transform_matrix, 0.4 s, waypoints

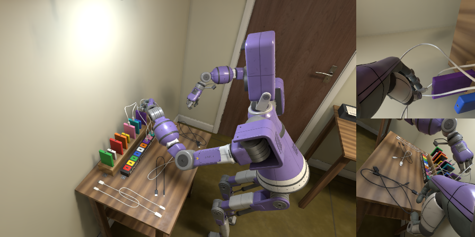R 465 -269 120, 2 3 -100, 34 94 3, 12, tips 17 28 107, 17 67 107, 6 43 74, -10 40 66. L 722 -38 192, 88 -8 -47, 4 100 -9, 1, tips 15 -40 124, 24 -56 125, 6 -56 125, -10 -43 56. Base. Camera 182 872 1049, 24 -71 -66, -92 -38 8
right matrix: -0.940 0.341 0.018 0.465 0.341 0.940 0.027 -0.269 -0.007 0.031 -0.999 0.120; gripper: 0.012; thumb: 0.017 0.028 0.107; index: 0.017 0.067 0.107; middle: 0.006 0.043 0.074; ring: -0.010 0.040 0.066
left matrix: -0.479 0.041 0.877 0.722 -0.060 0.995 -0.079 -0.038 -0.876 -0.091 -0.474 0.192; gripper: 0.001; thumb: 0.015 -0.040 0.124; index: 0.024 -0.056 0.125; middle: 0.006 -0.056 0.125; ring: -0.010 -0.043 0.056
base: 0.000 0.000 0.000

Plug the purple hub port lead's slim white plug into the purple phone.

right matrix: -0.940 0.341 0.017 0.465 0.341 0.940 0.027 -0.269 -0.007 0.031 -0.999 0.120
left matrix: -0.476 0.043 0.878 0.726 -0.058 0.995 -0.080 -0.039 -0.877 -0.089 -0.471 0.187; gripper: 0.000; thumb: 0.018 -0.062 0.114; index: 0.022 -0.045 0.120; middle: 0.005 -0.044 0.119; ring: -0.010 -0.042 0.056
